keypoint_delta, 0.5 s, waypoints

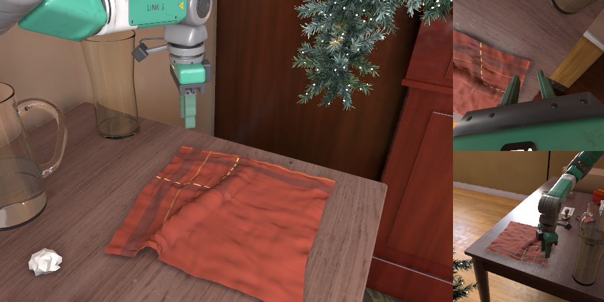R -65 383 730, 0 100 0, -28 0 96, 36. Base. Camera 463, 2 54 84, 100 -4 0

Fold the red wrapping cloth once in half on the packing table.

R491537505509499505489499496 B500500500
